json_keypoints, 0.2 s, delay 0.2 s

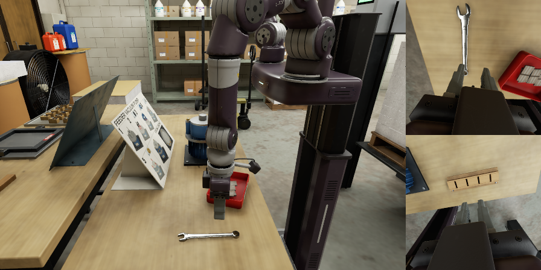R 272 -404 231, 1 0 -100, 1 -100 0, 20. L 315 363 78, -1 -2 -100, -13 -99 2, 36. Base. Camera 373 894 534, -2 -92 -40, -100 3 -1
{"right": {"points": [270.9, -403.8, 350.9, 271.4, -383.7, 230.9, 271.6, -423.9, 230.9]}, "left": {"points": [315.2, 364.8, 197.9, 310.8, 335.0, 78.3, 318.3, 390.9, 77.4]}, "base": [0.0, 0.0, 0.000]}

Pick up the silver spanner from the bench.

{"right": {"points": [271.3, -403.5, 350.8, 271.6, -383.4, 230.8, 271.8, -423.7, 230.9]}, "left": {"points": [314.6, 382.1, 176.9, 314.7, 353.2, 57.1, 313.4, 409.6, 56.7]}, "base": [0.1, 0.2, 0.000]}
